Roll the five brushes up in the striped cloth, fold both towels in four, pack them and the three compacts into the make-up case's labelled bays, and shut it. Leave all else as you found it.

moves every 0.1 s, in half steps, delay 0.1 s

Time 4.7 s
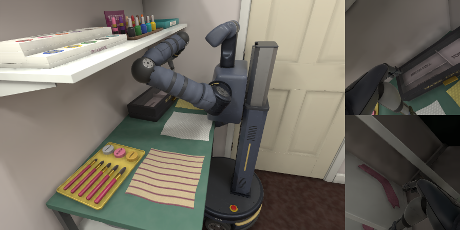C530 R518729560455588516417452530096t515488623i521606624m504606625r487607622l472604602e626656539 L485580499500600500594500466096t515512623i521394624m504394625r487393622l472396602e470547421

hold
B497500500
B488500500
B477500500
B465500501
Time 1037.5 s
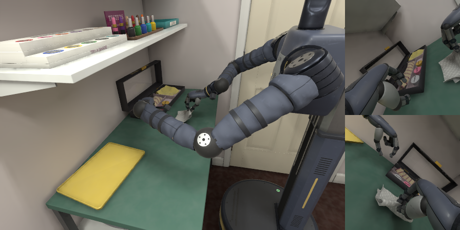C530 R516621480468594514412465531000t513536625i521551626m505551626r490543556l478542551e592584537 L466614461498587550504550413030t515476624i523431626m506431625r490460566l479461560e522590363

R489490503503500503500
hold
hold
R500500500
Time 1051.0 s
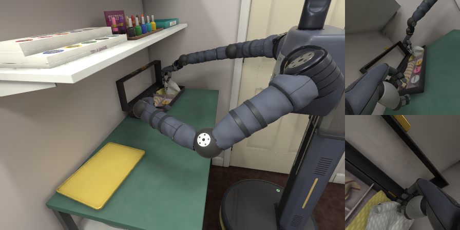C530 R481612577479595523412472538000t513536625i521551626m505551626r490543556l478542551e590561546 L466614462498587550504550413030t515476624i523431626m506431625r490460566l479461560e522590363

R530456490507498504500
R528456489506500506500
R530458487507500504500
R531456486509500506500
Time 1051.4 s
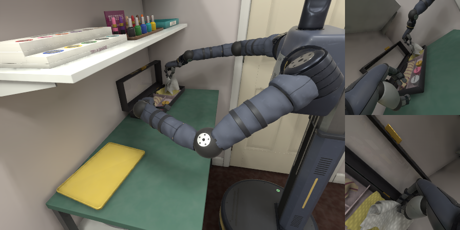C530 R487603575476593527413467535000t513536625i521551626m505551626r490543556l478542551e599558551 L466614462498587550503550413030t515476624i523431626m506431625r490460566l479461560e522590363

R530454484509500506500e535482515
R531460483508500503500
R532468481508500503500
R537482480507500504500
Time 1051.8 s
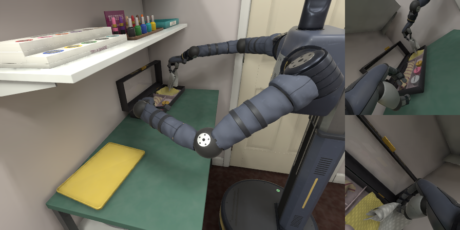C530 R493594571473590534414461533000t513536625i521551626m505551626r490543556l478542551e607555554 L466614462498587550503550413030t515476624i523431626m506431625r490460566l479461560e522590363

R541492481506500503500
R541496481506500500500
R537498483504498501500
R531500486503498500500
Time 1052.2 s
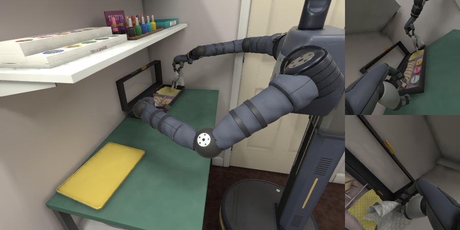C530 R502591567471588538415458531000t513536625i521551626m505551626r490543556l478542551e616555556 L466614462498587550503550413030t515476624i523431626m506431625r490460566l479461560e522590363

R521500490
R511498494
R503500497500500500500
R500500500
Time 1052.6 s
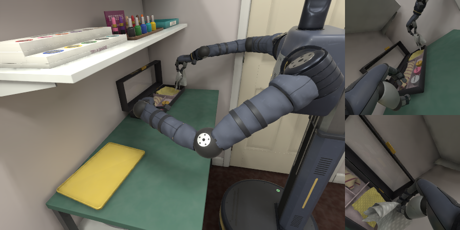C530 R506591566470587538414458530000t513536625i521551626m505551626r490543556l478542551e620554557 L466614462498587550503550413030t515476624i523431626m506431625r490460566l479461560e522590363

hold
hold
hold
hold
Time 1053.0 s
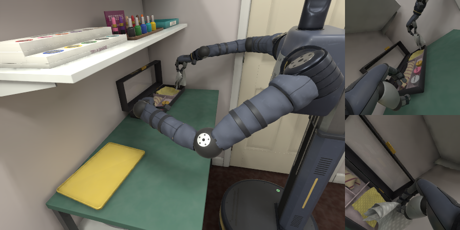C530 R506592566470587538414458530000t513536625i521551626m505551626r490543556l478542551e620554557 L466614462498587550503550413030t515476624i523431626m506431625r490460566l479461560e522590363

hold
hold
hold
hold
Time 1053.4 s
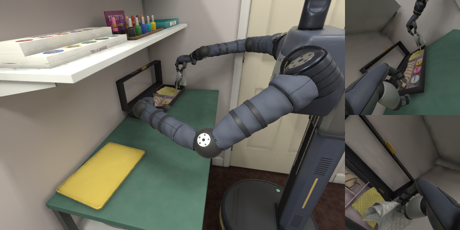C530 R506592566470587538414458530000t513536625i521551626m505551626r490543556l478542551e620554557 L466614462498587550504550413030t515476624i523431626m506431625r490460566l479461560e522590363

hold
hold
hold
hold
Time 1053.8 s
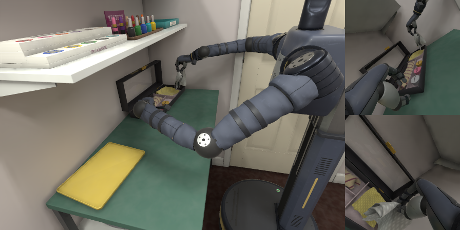C530 R506592566470587538414458530000t513536625i521551626m505551626r490543556l478542551e620554557 L466614462498587550504550413030t515476624i523431626m506431625r490460566l479461560e522590363

hold
hold
hold
hold
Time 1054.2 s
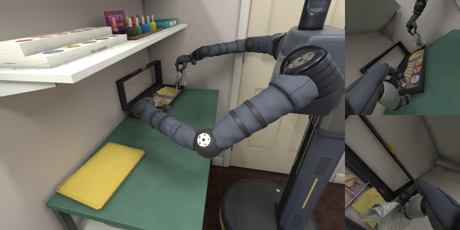C530 R506592566470587538414458530000t513536625i521551626m505551626r490543556l478542551e620554557 L466614462498587550504550413030t515476624i523431626m506431625r490460566l479461560e522590363

hold
hold
hold
hold
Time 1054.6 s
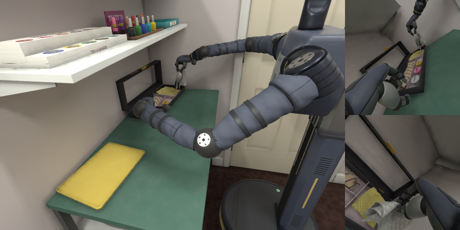C530 R506592566470587538414458530000t513536625i521551626m505551626r490543556l478542551e620554557 L466614462498587550504550413030t515476624i523431626m506431625r490460566l479461560e522590363

hold
hold
hold
hold
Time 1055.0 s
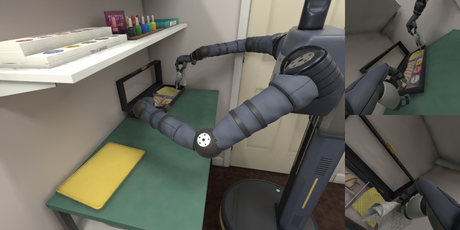C530 R506592566470587538414458530000t513536625i521551626m505551626r490543556l478542551e620554557 L466614462498587550504550413030t515476624i523431626m506431625r490460566l479461560e522590363

hold
hold
hold
hold
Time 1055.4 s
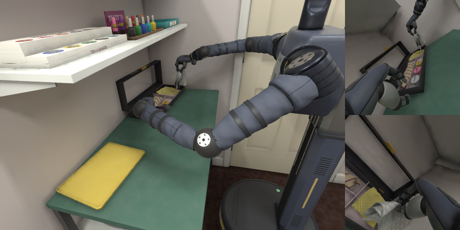C530 R506592566470587538414458530000t513536625i521551626m505551626r490543556l478542551e620554557 L466614462498587550504550413030t515476624i523431626m506431625r490460566l479461560e522590363

hold
hold
hold
hold
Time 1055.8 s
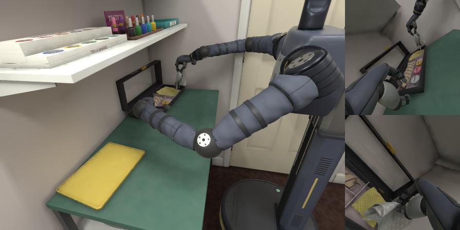C530 R506592566470587538414458530000t513536625i521551626m505551626r490543556l478542551e620554557 L466614462498587550504550413030t515476624i523431626m506431625r490460566l479461560e522590363

R501500499
R511500494501500501500
R523500489
R531502486504500501500
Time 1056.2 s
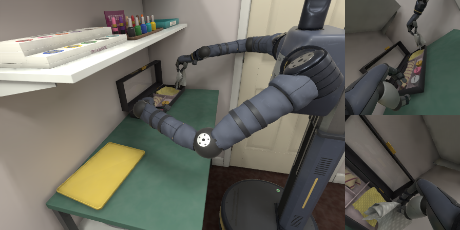C530 R507592565470587539415457530000t513536625i521551626m505551626r490543556l478542551e621554557 L466614462498587550504550413030t515476624i523431626m506431625r490460566l479461560e522590363

R532504484
R525510486
R520518489
R513530493
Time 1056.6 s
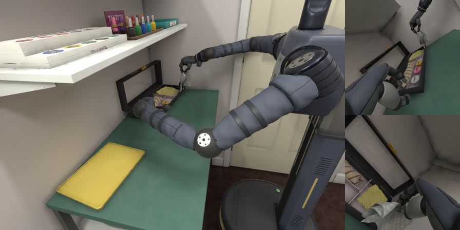C530 R513593562469586540415456529000t513536625i521551626m505551626r490543556l478542551e626554557 L466614461498587550503550413030t515476624i523431626m506431625r490460566l479461560e522590363

R506538497
R499540501499500499500e493506499
R493536504496500499500
R483528509493500499500
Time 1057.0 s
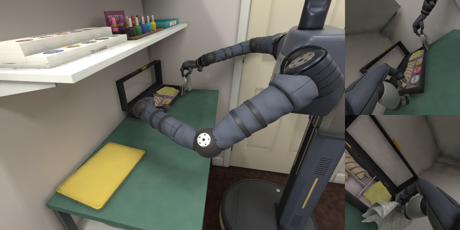C530 R514601562470587540415457529000t513536625i521551626m505551626r490543556l478542551e627556557 L466614462498587550503550413030t515476624i523431626m506431625r490460566l479461560e522590363

R475522511490502499500
R469516514490502499500
R468514516490502499500
R468514516492502497500
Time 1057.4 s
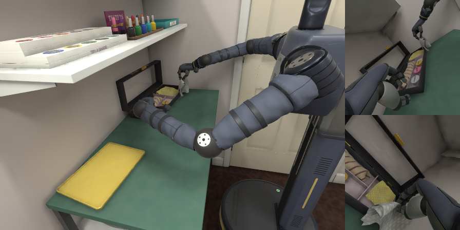C530 R508606564471590534414460533000t513536625i521551626m505551626r490543556l478542551e622558557 L466614462498587550504550413030t515476624i523431626m506431625r490460566l479461560e522590363

R468516516490502496500
R468516516490500496500
R469516514491500494500
R470518516491500494500
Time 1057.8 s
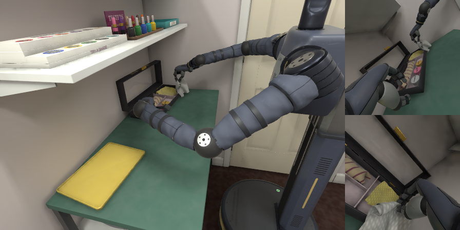C530 R501609567474593527414465537000t513536625i521551626m505551626r490543556l478542551e615559555 L466614462498587550504550413030t515476624i523431626m506431625r490460566l479461560e522590363

R472520514492500497500
R472520514492500497500
R472522514491498494500e465498490
R472522514491498494500e460496489
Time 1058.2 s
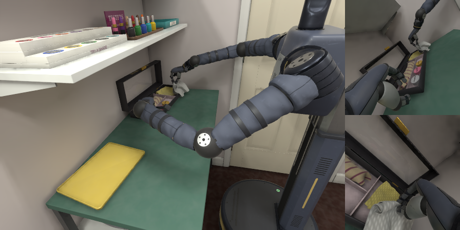C530 R495614570478595521412471538000t513536625i521551626m505551626r490543556l478542551e608560553 L466614462498587550503550413030t515476624i523431626m506431625r490460566l479461560e522590363

R472520514493500496500
R475520511493500496500
R479518510494500494500
R483512509496502496500
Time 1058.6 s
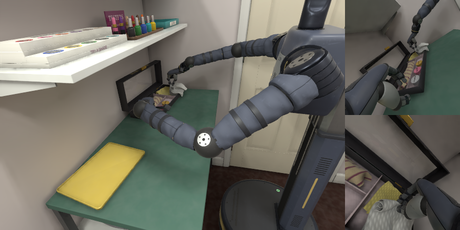C530 R490619573482597515411477539000t513536625i521551626m505551626r490543556l478542551e600560551 L466614461498587550504550413030t515476624i523431626m506431625r490460566l479461560e522590363

R487506504497502497500
R493502501
R499500501
hold
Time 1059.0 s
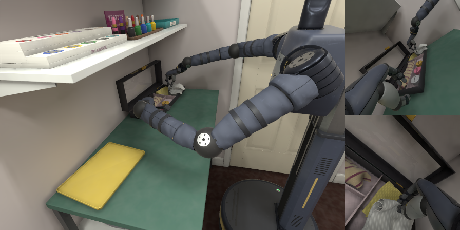C530 R488620574483598514411479540000t513536625i521551625m505551626r490543556l478542551e595561549 L466614462498587550504550413030t515476624i523431626m506431625r490460566l479461560e522590363

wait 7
R496502501
R490504504
R482508507499500499500
R479508510
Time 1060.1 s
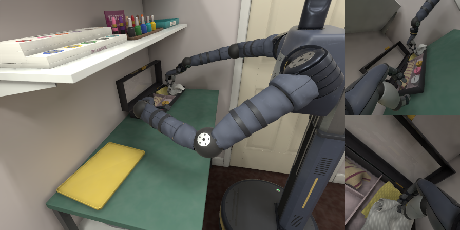C530 R486621575484598514411480540000t513536625i521551625m505551626r490543556l478542551e593561547 L466614462498587550503550413030t515476624i523431626m506431625r490460566l479461560e522590363

R476508510499500499500
R477510509500500497500
R477510509
R477510509
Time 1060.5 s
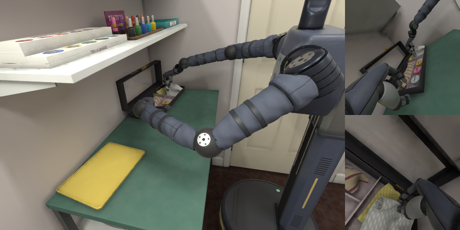C530 R482623576485598513411481541000t513536625i521551625m505551626r490543556l478542551e587562544 L466614462498587550504550413030t515476624i523431626m506431625r490460566l479461560e522590363

R479508507499500499500
R483508506
R487504504
R492504503
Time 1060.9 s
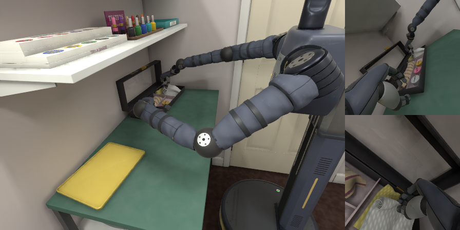C530 R478625578486598512410483541000t513536625i521551625m505551626r490543556l478542551e580564539 L466614462498587550504550413030t515476624i523431626m506431625r490460566l479461560e522590363

R496502501
hold
hold
hold
hold
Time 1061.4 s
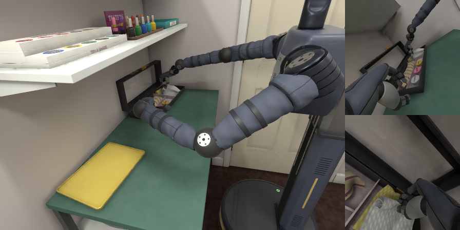C530 R476625578486598512410482541000t513536625i521551625m505551626r490543556l478542551e578564537 L466614462498587550504550413030t515476624i523431626m506431625r490460566l479461560e522590363

hold
Re499516496
Re499524493
R500500500e500526492
Re497522492
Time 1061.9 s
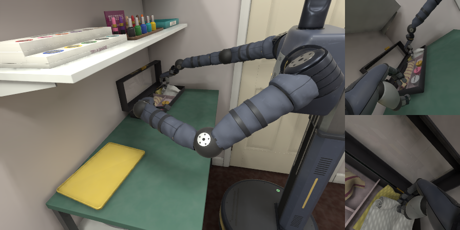C530 R476625578486598512410483541000t513536625i521551625m505551626r490543556l478542551e578567536 L466614462498587550503550413030t515476624i523431626m506431625r490460566l479461560e522589363

Re497522492
Re496522490
Re496524487
Re496522484
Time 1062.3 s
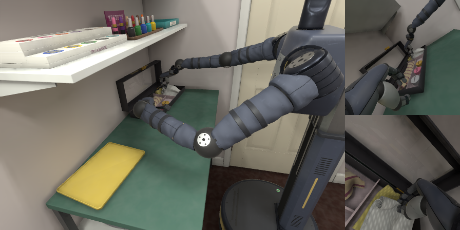C530 R476625578486598512410483541000t513536625i521551625m505551626r490543556l478542551e578571534 L466614462498587550504550413030t515476624i523431626m506431625r490460566l479461560e522590363

R500500500e493520484
Re493518484
Re491516483
R500500500501500499500e490514482
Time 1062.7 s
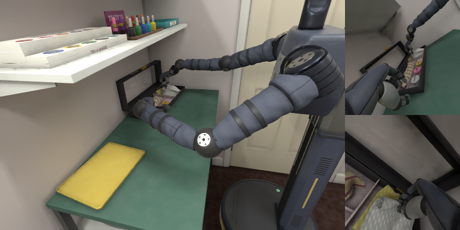C530 R476625579486598512410482541000t513536625i521551625m505551626r490543556l478542551e577576531 L466614461498587550504550413030t515476624i523431626m506431625r490460566l479461560e522590363

Re489514480
hold
R496502501e487498487
R492502506e480486489
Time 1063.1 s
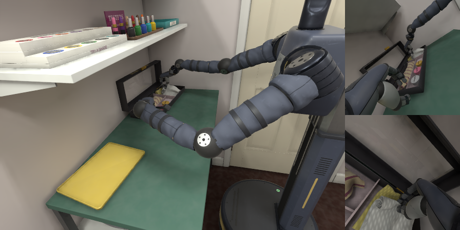C530 R476625579487598512410483541000t513536625i521551625m505551626r490543556l478542551e575578527 L466614462498587550504550413030t515476624i523431626m506431625r490460566l479461560e522590363

R487504507
R486506509
R487506507
R490506501503500500500
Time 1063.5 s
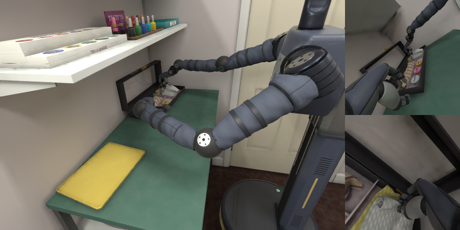C530 R474626580487598512410483541000t513536625i521551626m505551626r490543556l478542551e570573525 L466614462498587550504550413030t515476624i523431626m506431625r490460566l479461560e522590363

R494506500
R497506497501500499500
R500500500501500499500
R500500500
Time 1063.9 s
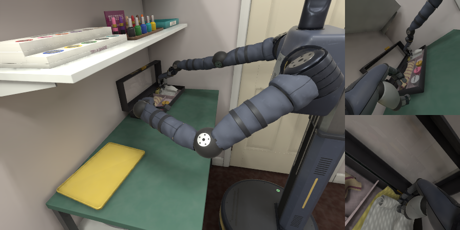C530 R473628580487598513410483540000t513536625i521551625m505551626r490543556l478542551e566566523 L466614462498587550504550413030t515476624i523431626m506431625r490460566l479461560e522590363

hold
hold
hold
R501498504501500504500
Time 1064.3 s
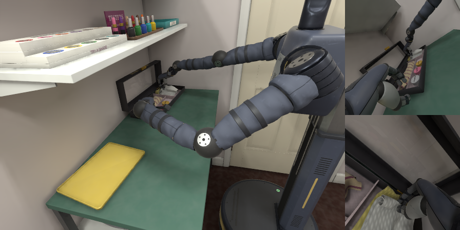C530 R473628580487598514410483540000t513536625i521551625m505551626r490543556l478542551e565566523 L466614462498587550504550413030t515476624i523431626m506431625r490460566l479461560e522590363

R503496506503500508500t505524491i500490496m500491494r500500501l500500501
R503498503504500510500t503511496i502501499m501501497r500497503
R499494501506500511500t502499499i502512501m501509499r500498506l501497506
R492492503506500511500t501496499i500511500m500510500r500498509l501498505
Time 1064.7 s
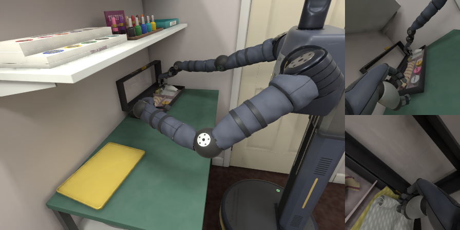C530 R473627581483597516411478540000t514536625i523551625m507552626r490542557l478542552e570574525 L466614462498587550503550413030t515476624i523431626m506431625r490460566l479461560e522590363

R487490504504498513500t501493500i500509499m499508500
R487490504506498511500t500495500i500503499l500500502
R490492507504500510500t500498500i500501500m500501500l500500502
R492484503504500510500i500499500m500499500
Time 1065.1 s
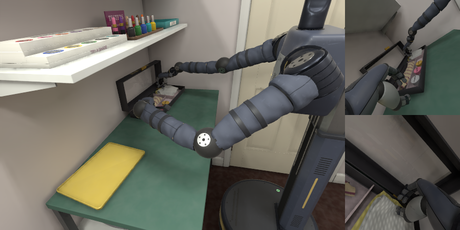C530 R470625582475595519413469538015t515532624i524562625m506562625r490540565l479540557e572576525 L466614461498587550504550413030t515476624i523431626m506431625r490460566l479461560e522590363

R494472500504498510500i500499500l500500502
R508456494i500499500
R521442487
R541444473
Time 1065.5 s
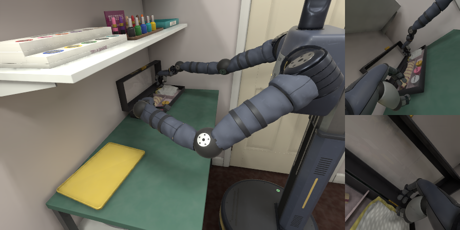C530 R470618582469592522415463536015t515532624i524562625m506561625r490540566l478539559e578582527 L466614461498587550504550413030t515476624i523431626m506431625r490460566l479461560e522590363

R554450460
R541470470
R517488489
hold
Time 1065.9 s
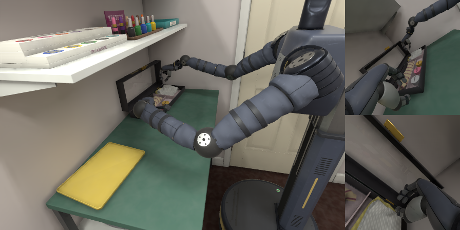C530 R478609576469592522415462536015t515532624i524561625m506561625r490540566l478540560e587589529 L466614462498587550503550413030t515476624i523431626m506431625r490460566l479461560e522590363

hold
hold
hold
R496486490499500501500t500492500i500509500m500509500
